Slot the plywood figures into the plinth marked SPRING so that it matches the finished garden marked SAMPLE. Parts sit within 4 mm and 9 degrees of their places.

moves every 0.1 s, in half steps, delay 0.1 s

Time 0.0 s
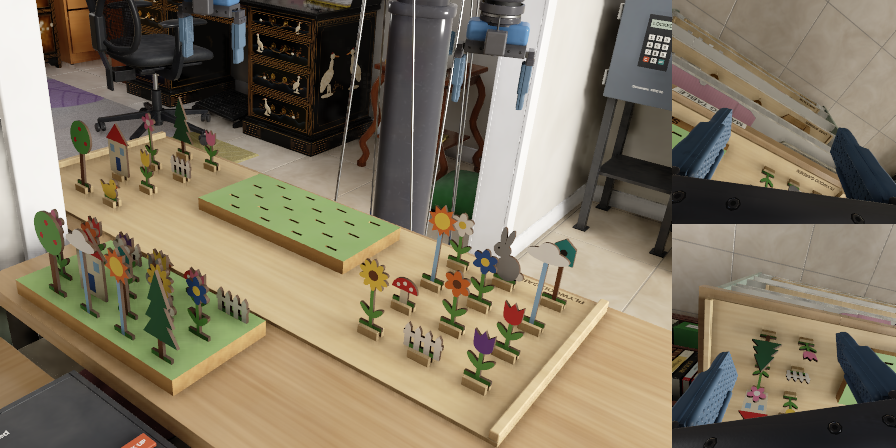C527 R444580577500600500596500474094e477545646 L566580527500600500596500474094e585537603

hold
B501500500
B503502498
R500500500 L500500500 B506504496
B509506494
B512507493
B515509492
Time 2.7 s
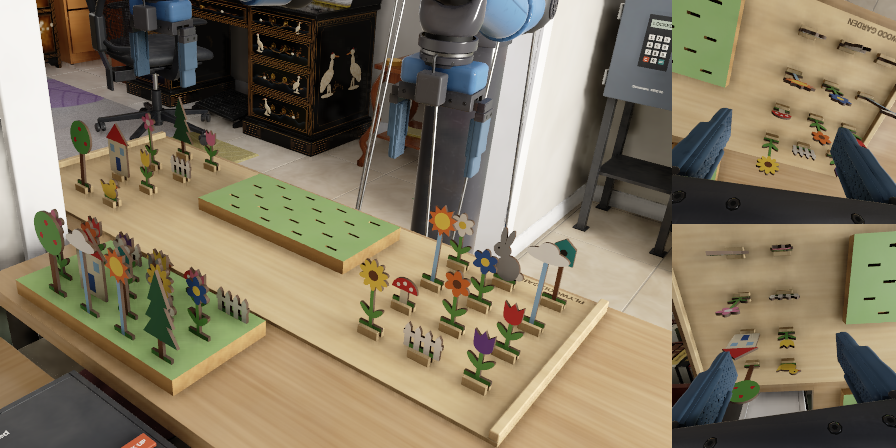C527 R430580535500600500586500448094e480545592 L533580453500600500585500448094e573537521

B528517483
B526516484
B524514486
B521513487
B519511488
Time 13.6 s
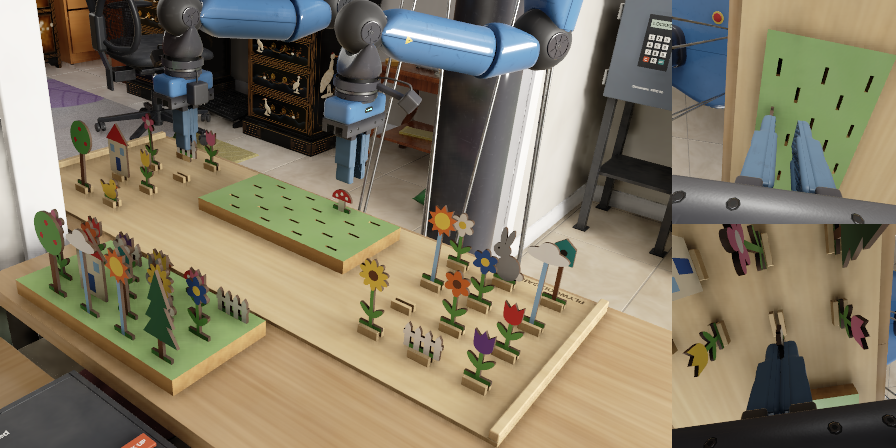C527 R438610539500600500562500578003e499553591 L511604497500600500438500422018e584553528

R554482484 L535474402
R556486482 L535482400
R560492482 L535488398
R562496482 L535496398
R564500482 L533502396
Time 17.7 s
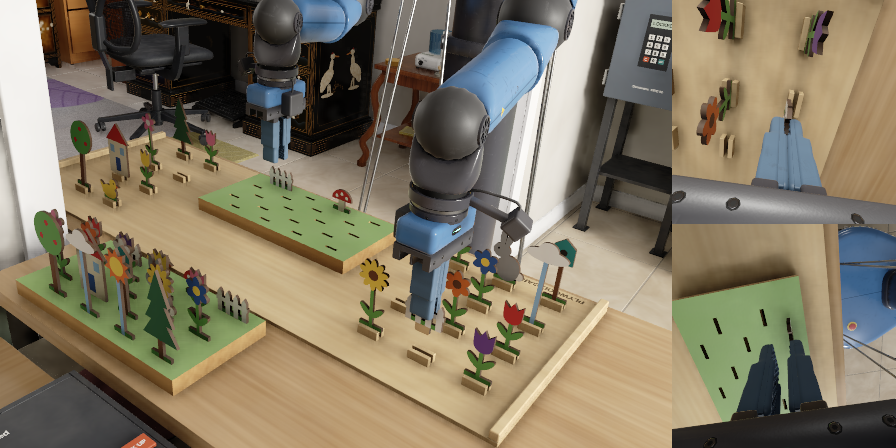C527 R477608525500600500562500578019e507553599 L531612421500600500438500422004e569540490

R418482483 L489480594
R408488481 L487486604
R400496479 L485492608
R396502477 L483496610
R396506477 L483498610
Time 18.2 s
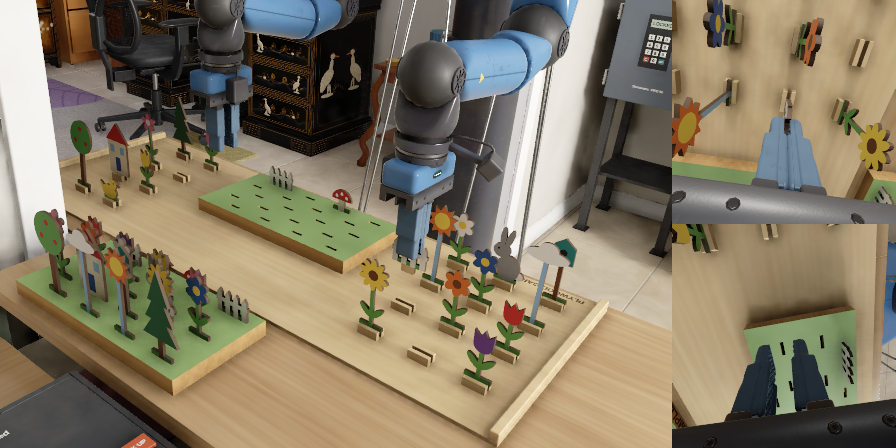C527 R454603520501600500562499579019e498552586 L528607447500600500438500422004e576549511

R396510477 L483502610
R398516477 L483506610
R404518479 L485510608
R414518483 L487514600
R424520485 L487516590
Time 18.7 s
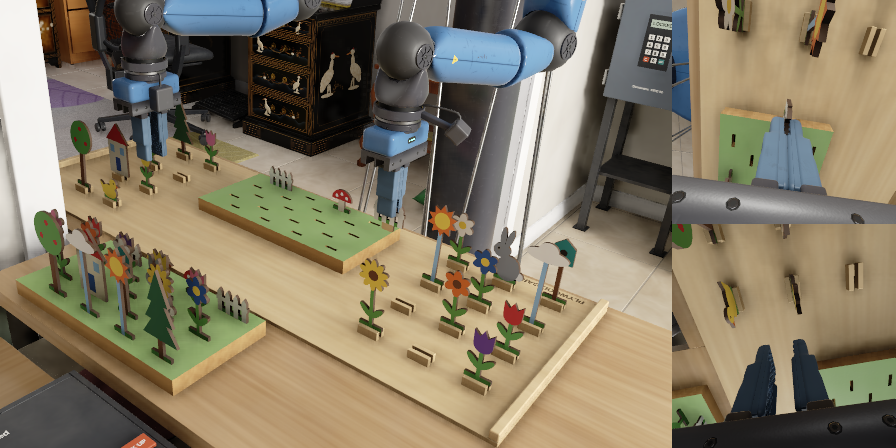C527 R426607514501600501562499579019e481546571 L524607477500600500438500422004e586553527

R440520486 L489518576
R456518488 L492520558
R478516494 L496520532
R494512498 L500520510
R500506500 L500512500
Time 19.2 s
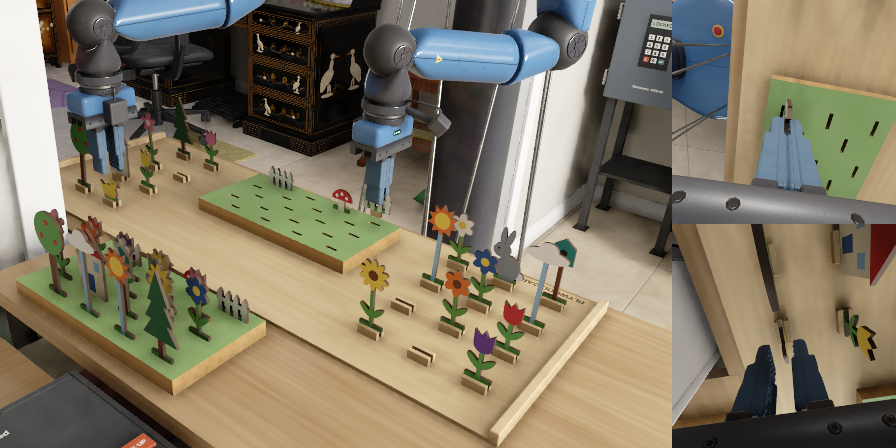C527 R411612511500600500562499579019e469538563 L521612494500600500438500422004e592553532

L500504500
L500500500
hold
R500504500 L500500500
R500518500 L500502502
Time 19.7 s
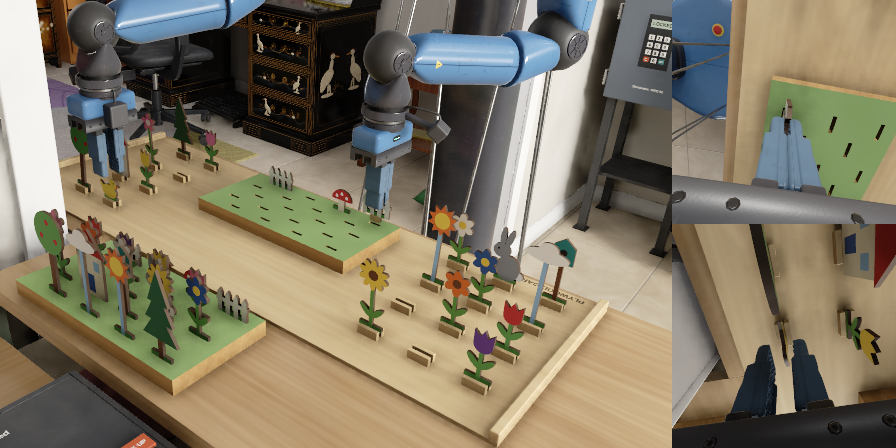C527 R411613511500600500562500578019e469538563 L521614494500600500438500422004e592553532

R500532500 L500506502
R500532500 L500512502
R502524500 L500512500
R502514500 L500506500
hold
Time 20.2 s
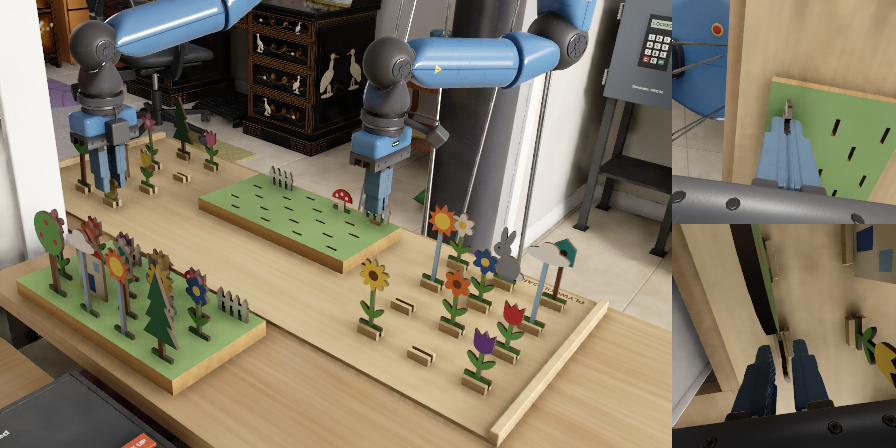C527 R411620511500600500562500578019e467536562 L521616495500600500438500422004e592553532

hold
hold
L500508500
R500500500500500500481 L500514500500500500510
L500510500500500500509
R500498500
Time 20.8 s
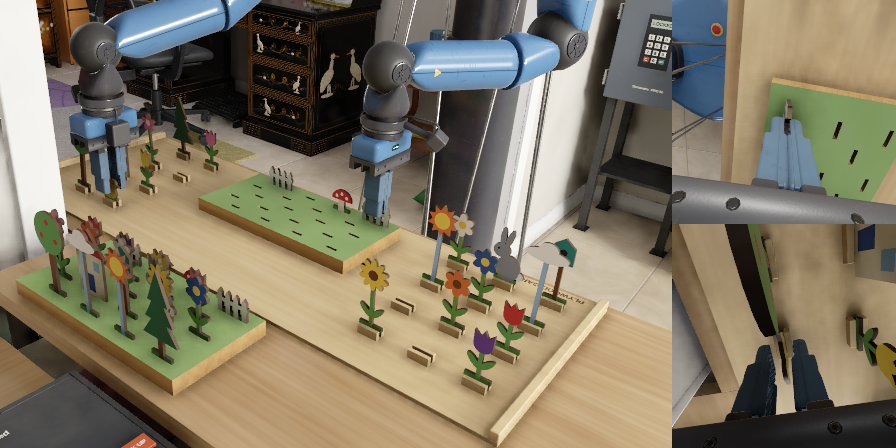C527 R411620511500600500562500578019e467536562 L521618495500600500438500422004e591553532

hold
hold
hold
R500496500 L500494500
R500478500 L500474500
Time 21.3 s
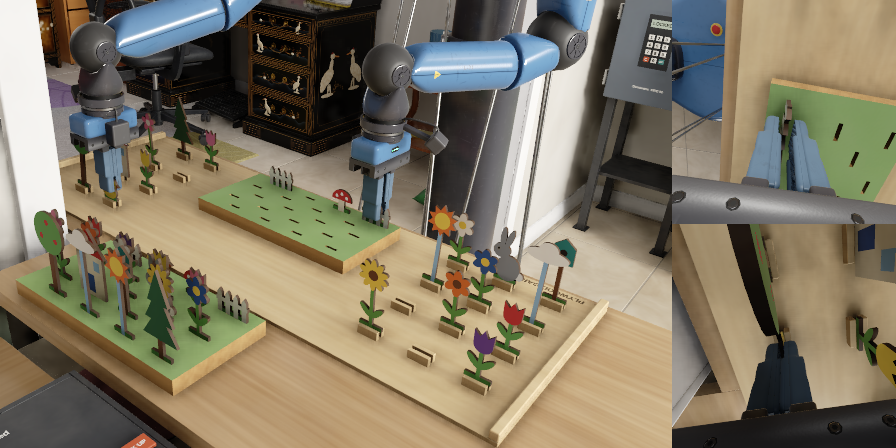C527 R411620511500600500562500578003e467536562 L521619495500600500438500422013e591553532

R502460500 L502452498500500500512
R518456502 L510442484
R540460502 L518442468
R558466502 L526442450
R574472501 L532446436
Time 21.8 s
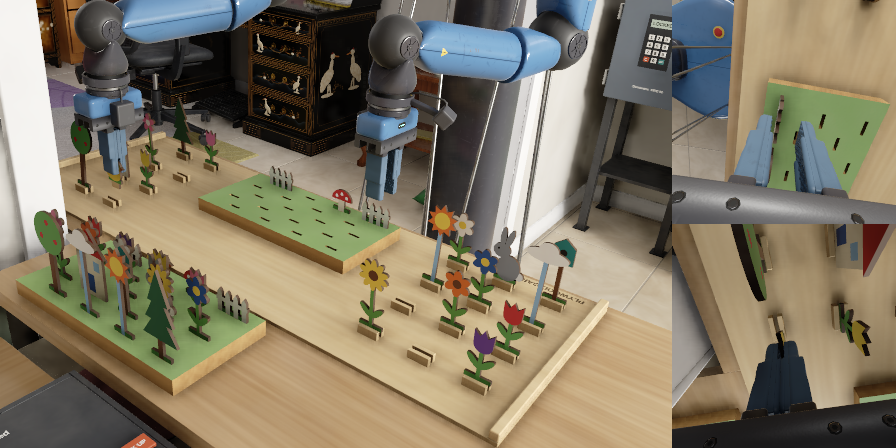C527 R415611511500600500562500578003e472540565 L523607491500600500438500422025e591553532

R586480501 L537454424
R596484503 L539460416
R604488503 L543466408
R608492503 L545476404
R610496503 L549488404
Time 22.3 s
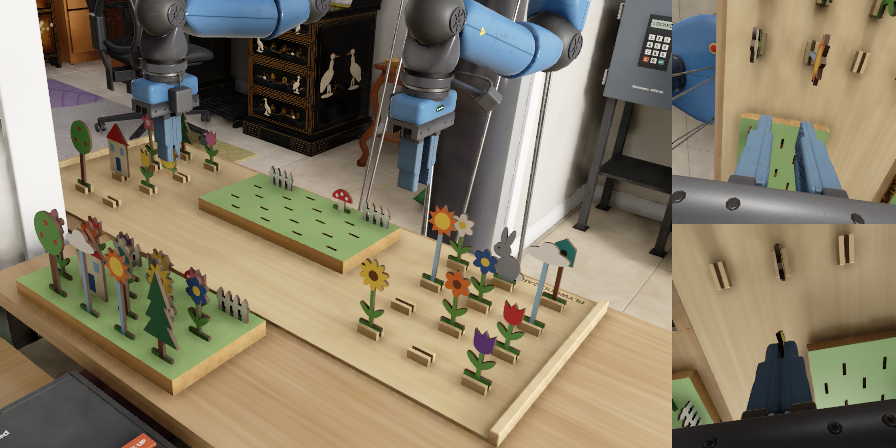C527 R439605512499600500562500578003e488548575 L533594470499600501438500422025e587553526

R610500505 L549498402
R610504505 L547506402
R608506505 L547514402
R602508505 L547522406
R596512505 L543528412
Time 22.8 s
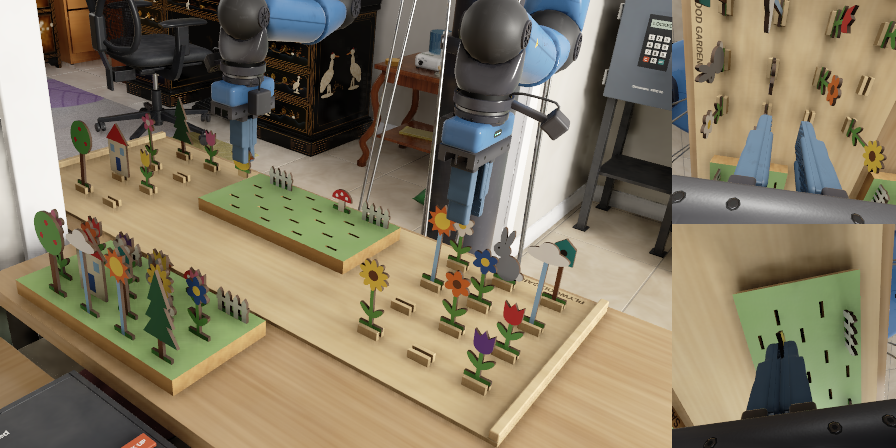C527 R469605513499600500562500578003e501552586 L546594443500600501438501422025e582550512

R586516507 L539532420
R576516507 L533532428
R560518508 L526530442
R544520506 L520528458
R524522504 L510522478
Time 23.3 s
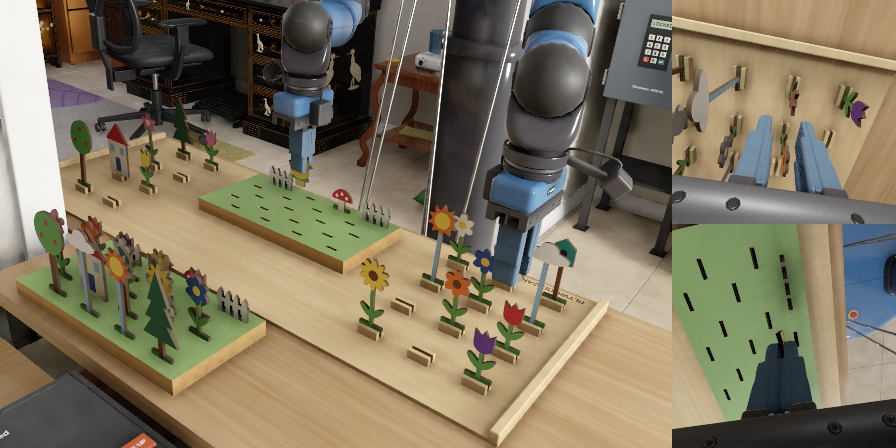C527 R491609515499600500562500578003e505553593 L557602422500600501438501422025e581546498

R506520502 L502516494
R500512502
hold
hold
L500500500
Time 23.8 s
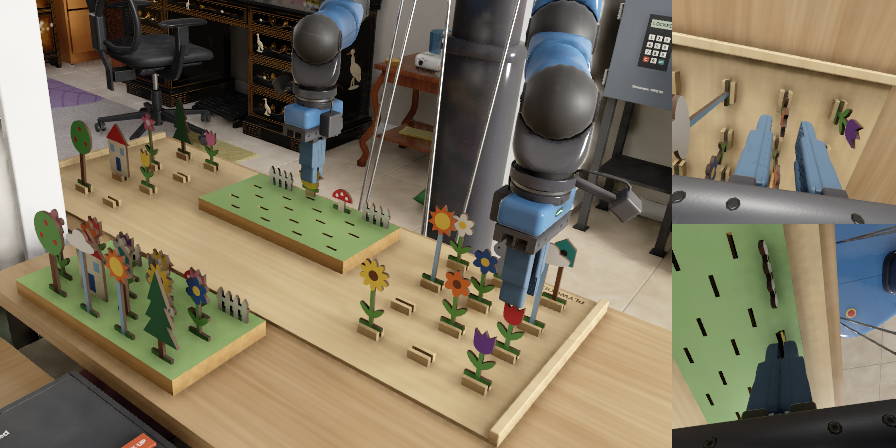C527 R494613515500600500562500578003e506553594 L558606419500600501438500422025e581545495

L500504500
R500502500 L500518500
R500508500 L498534500
R500512500 L498534500
R500512500 L500526500
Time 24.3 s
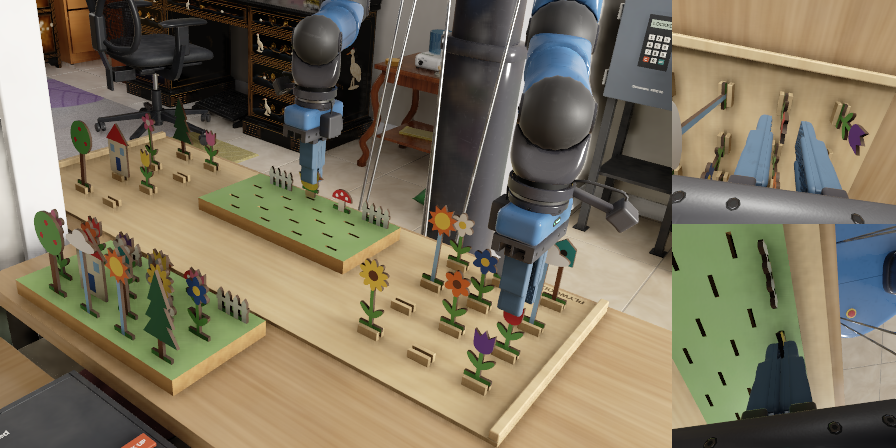C527 R495614515500600500562500578003e506553594 L558610419500600500438500422025e581545495

L500514500
hold
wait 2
R500500500
hold
hold
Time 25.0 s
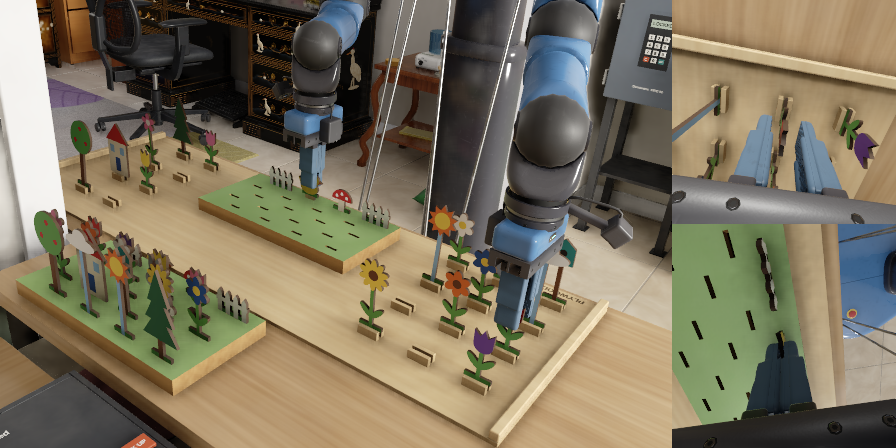C527 R494616515500600500562500578003e506553594 L558614419500600500438500422025e581544495

R500506500
R500512500500500500510 L500498500500500500476
R500510500500500500509
L500500500
hold
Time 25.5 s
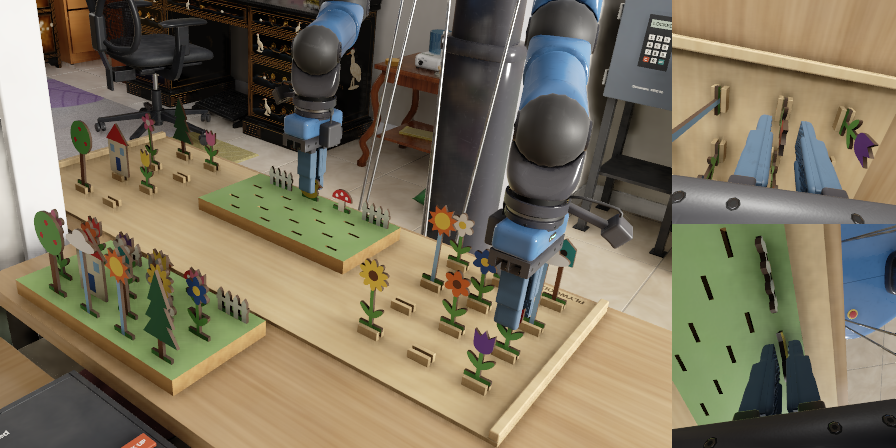C527 R494618515500600500562500579013e506553594 L558613419500600500438500422025e581544495

hold
hold
R500494502 L500496500
R500474502 L500478500
R500454502500500500512 L500458504
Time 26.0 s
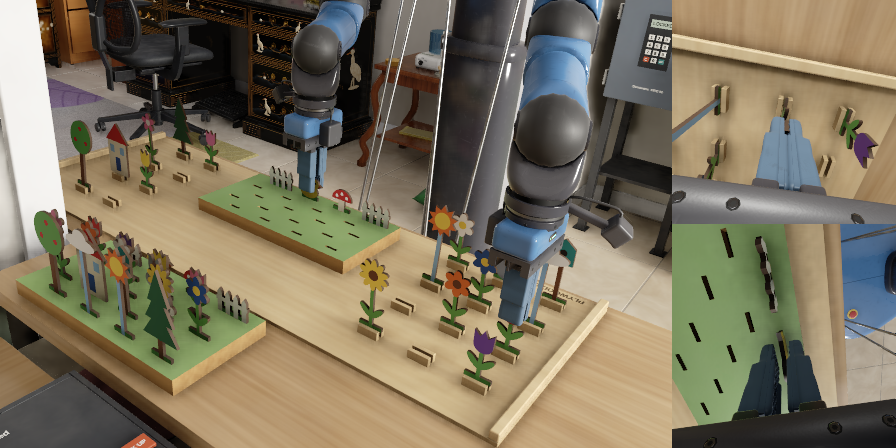C527 R494617515500600500562500579012e506553594 L558613419500600501438500422003e581544495

R494446504 L492452524
R488450508 L482454546
R484458514 L470456564
R478464520 L461458574
R472468522 L447466578
